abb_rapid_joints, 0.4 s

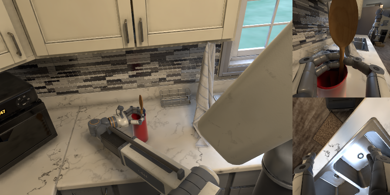R joints -14 104 230 0 -104 -76, 663 -13 171, 0 0 -100, 0 100 0, 126, tips 0 -75 146, 12 74 147, -12 74 147. L joints 86 84 114 84 -109 -10, 308 606 191, 92 -39 -7, -39 -92 -4, 5, tips 0 12 128, 12 -10 130, -12 -10 130. Torso joints 664. Camera -279 15 870, 59 57 -57, 65 -75 -7
T_ROB_R: MoveAbsJ [-14.3,103.5,230.3,0.0,-103.6,-75.7], vmax, fine, tool0;
T_ROB_R: g_MoveTo 126.1;
T_ROB_R: Set_thumb [0.0,-74.9,145.6];
T_ROB_R: Set_index [11.5,73.6,146.7];
T_ROB_R: Set_middle [-11.5,73.6,146.7];
T_ROB_L: MoveAbsJ [86.4,84.1,114.2,83.7,-108.7,-9.8], vmax, fine, tool0;
T_ROB_L: g_MoveTo 5.0;
T_ROB_L: Set_thumb [0.0,12.0,127.6];
T_ROB_L: Set_index [11.5,-10.3,129.6];
T_ROB_L: Set_middle [-11.5,-9.8,129.9];
Set_torso [664.4];

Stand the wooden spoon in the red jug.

T_ROB_L: g_MoveTo 9.6;
T_ROB_L: Set_thumb [0.0,15.7,128.3];
T_ROB_L: Set_index [11.5,-13.6,130.2];
T_ROB_L: Set_middle [-11.5,-13.3,130.2];
